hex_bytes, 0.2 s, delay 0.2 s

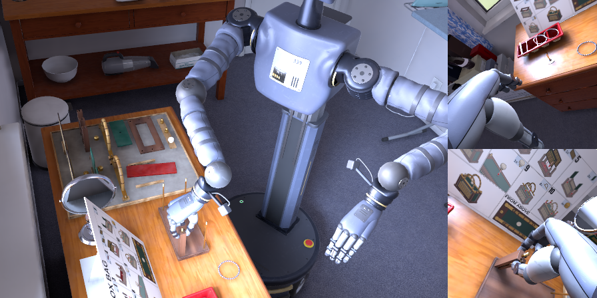R -22 1087 839, 2 100 0, -93 2 -37, 6, tips 16 32 124, 16 61 126, 7 45 63, -10 42 56, -22 41 51. L 409 979 758, 0 100 0, 73 0 68, 96, tips 15 12 123, 21 -106 124, 4 -106 125, -13 -107 122, -28 -104 102. Base. Camera 1202, 6 67 74, 100 -9 0

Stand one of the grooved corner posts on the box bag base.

800800800800800800D048007B880080A8547FF80180081B8047FA8137F9806815800800800800800800000800800800800800800800800800800800800800800800800800800
